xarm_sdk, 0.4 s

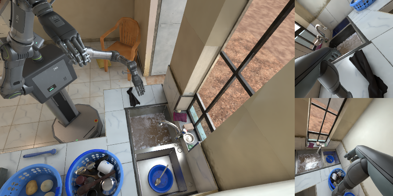R 592 -19 1659, 0 0 -100, 100 0 0, 114, tips 18 -13 147, 25 124 148, 5 125 149, -15 125 145, -33 123 122. L 578 483 902, 8 10 -99, -84 54 -1, 114, tips 18 32 136, 25 -144 135, 5 -146 135, -15 -145 132, -34 -140 109. Camera 1111 -315 2103, -26 52 -81, 83 55 8
right.set_servo_cartesian([592.0, -19.2, 1658.9, -179.9, 0.1, 90.0])
right.set_gripper_position(850)
right.move_thumb(17.7, -12.7, 147.0)
right.move_index(25.1, 124.1, 148.4)
right.move_middle(4.7, 124.6, 149.1)
right.move_ring(-14.9, 125.1, 144.7)
right.move_little(-33.4, 123.0, 122.4)
left.set_servo_cartesian([577.5, 483.0, 901.5, -179.4, 7.1, -122.6])
left.set_gripper_position(850)
left.move_thumb(17.8, 32.5, 135.7)
left.move_index(24.7, -143.9, 134.7)
left.move_middle(4.5, -145.8, 134.6)
left.move_ring(-15.2, -144.8, 131.8)
left.move_little(-33.8, -140.4, 108.8)

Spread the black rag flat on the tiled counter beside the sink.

right.set_servo_cartesian([592.2, -19.1, 1658.9, -179.8, 0.1, 90.0])
left.set_servo_cartesian([570.5, 468.3, 852.3, -179.3, 13.7, -120.5])
left.move_thumb(17.9, 34.5, 135.2)
left.move_index(24.7, -142.6, 136.5)
left.move_middle(4.5, -143.7, 136.3)
left.move_ring(-15.2, -144.3, 132.2)
left.move_little(-33.9, -141.1, 108.3)
